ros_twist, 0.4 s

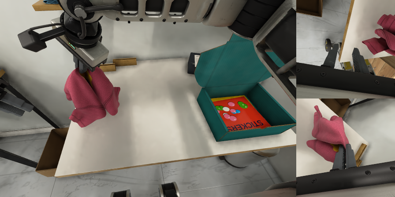R 440 137 1030, 34 41 -85, 55 65 53, 4. L 397 347 921, -1 -43 -90, -2 -90 43, 35. Base. Head -8 50. Camera 116 -11 1250, 64 -9 -77, -14 -99 0

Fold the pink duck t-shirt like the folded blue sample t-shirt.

right_twist: {linear: {x: 0.064, y: -0.052, z: -0.001}, angular: {x: 0.00, y: 0.00, z: -0.50}}
right_gripper: {position: 0.001}
left_twist: {linear: {x: 0.000, y: 0.000, z: 0.000}, angular: {x: 0.00, y: 0.00, z: 0.00}}
left_gripper: {position: 0.035}
cmd_vel: {linear: {x: 0.000, y: 0.000}, angular: {z: 0.000}}
head: {pan: 0.00, tilt: 0.00}
